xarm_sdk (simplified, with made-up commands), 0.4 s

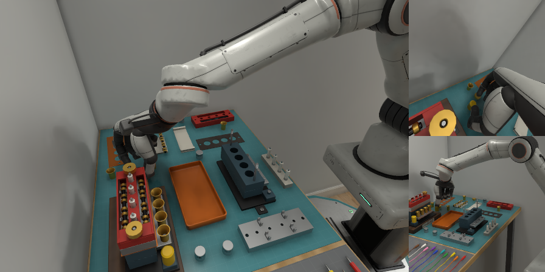R 822 4 38, 14 11 -98, 63 -78 0, 15, tips 24 40 155, 25 93 157, 9 62 105, -14 57 93, -31 55 84. Base. Camera 713 451 462, -13 -80 -59, -99 15 1
arm.set_servo_cartesian([822.2, 3.6, 38.0, 179.9, -10.5, 38.8])
arm.set_gripper_position(97)
arm.move_thumb(24.2, 40.4, 154.6)
arm.move_index(24.5, 92.8, 156.8)
arm.move_middle(8.9, 61.5, 105.4)
arm.move_ring(-13.9, 56.9, 93.3)
arm.move_little(-30.5, 55.5, 84.3)
base.move(0.0, 0.0, 0.0)

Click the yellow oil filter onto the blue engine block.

arm.set_servo_cartesian([821.9, 7.0, 32.4, 179.9, -10.4, 38.9])
arm.set_gripper_position(96)
arm.move_thumb(24.3, 40.3, 154.7)
arm.move_index(24.5, 92.9, 156.8)
arm.move_middle(8.8, 61.7, 106.2)
arm.move_ring(-13.9, 56.9, 93.4)
arm.move_little(-30.0, 55.4, 83.8)
base.move(0.0, 0.1, 0.0)
